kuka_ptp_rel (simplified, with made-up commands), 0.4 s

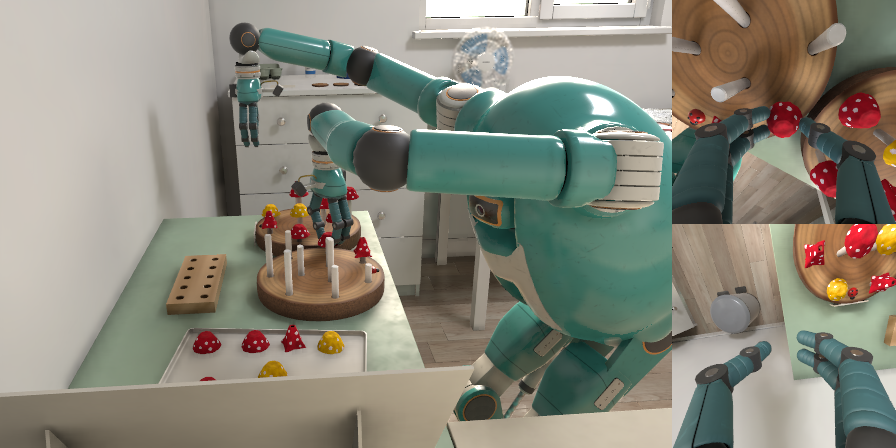R joints 106 98 -63 75 100 -104 -68, 506 -526 203, -1 0 -100, 29 96 0, 28, tips 0 -23 146, 12 22 146, -12 22 146. L joints 125 11 -76 78 -88 90 26, 408 -177 70, 1 1 -100, 38 -93 -1, 31, tips 0 25 145, 12 -23 147, -12 -23 147. Torso joints 352. Base. Camera 677 874 528, -24 -90 -37, -96 27 -1

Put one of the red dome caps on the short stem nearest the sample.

R: PTP_REL {A1 0.00, A2 -0.05, A3 -0.01, A4 -0.09, A5 -0.02, A6 0.00, A7 -0.05}
R: GRIP(27.9)
L: PTP_REL {A1 -0.59, A2 -0.18, A3 -0.47, A4 -0.09, A5 -0.50, A6 -0.51, A7 -0.08}
L: GRIP(16.4)
